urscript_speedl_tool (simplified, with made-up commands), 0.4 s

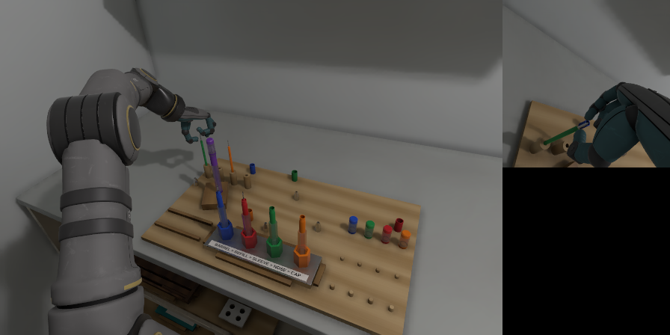R -165 420 709, 5 100 3, 84 -6 54, 9, tips 15 24 90, 14 55 92, 5 36 62. Base. Camera 1354, -5 59 81, 100 9 0

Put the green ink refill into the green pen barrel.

speedl(in_tool([0.001, -0.001, 0.023, 0.00, 0.00, 0.00]), a=5)
rq_move(227)
set_thumb([0.000, 0.000, 0.000])
set_index([0.000, 0.000, 0.000])
set_middle([0.000, 0.000, 0.000])
set_base([0.000, 0.000, 0.000])
